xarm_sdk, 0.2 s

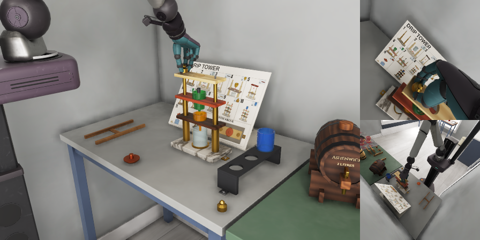R 547 -28 298, 0 0 -100, 96 27 0, 18, tips 14 29 124, 24 61 125, 7 62 124, -9 40 59, -21 39 53. Base. Camera -166 -886 526, 58 73 -36, 77 -64 -4
arm.set_servo_cartesian([547.1, -28.4, 298.4, -179.9, -0.3, 105.8])
arm.set_gripper_position(158)
arm.move_thumb(13.6, 28.8, 124.1)
arm.move_index(24.2, 61.2, 124.5)
arm.move_middle(6.8, 62.0, 124.4)
arm.move_ring(-9.4, 39.6, 58.6)
arm.move_little(-20.9, 39.2, 53.2)
base.move(0.0, 0.0, 0.0)

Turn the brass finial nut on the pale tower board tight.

arm.set_servo_cartesian([548.1, -28.2, 298.9, -180.0, 0.1, 71.8])
arm.set_gripper_position(24)
arm.move_thumb(18.6, 51.8, 116.1)
arm.move_index(22.1, 52.7, 122.0)
arm.move_middle(5.8, 53.6, 120.9)
arm.move_ring(-10.4, 40.6, 57.1)
arm.move_little(-20.9, 40.2, 51.6)
base.move(0.1, 0.1, 0.0)
